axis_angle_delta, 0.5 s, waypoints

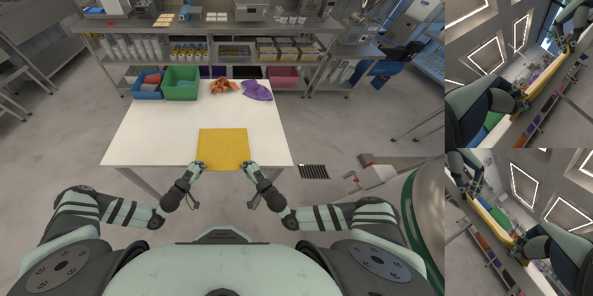R 426 -92 812, 66 36 -66, 59 31 75, 0, tips 12 31 106, 19 43 106, 1 43 108, -11 39 102. L 425 84 813, 65 -36 -66, -58 31 -75, 0, tips 13 -28 106, 21 -40 105, 3 -42 107, -10 -38 103. Base. Head 0 56. Camera 124 0 1412, 56 0 -83, 0 -100 0

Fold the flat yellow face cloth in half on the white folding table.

right position: 0.7 0.0 3.4; rotation: -0.01 0.91 -0.41 6.0; gripper: 0.1; thumb: 0.2 2.8 -1.0; index: -0.3 -1.3 -0.6; middle: 0.3 -1.0 -0.5; ring: 0.0 0.0 0.0
left position: 0.7 0.0 3.4; rotation: 0.09 0.92 0.37 5.9; gripper: 0.0; thumb: 0.1 -2.4 -0.9; index: -0.5 1.1 -0.5; middle: 0.1 0.9 -0.5; ring: 0.0 0.0 0.0
base: 0.0 0.0 0.0
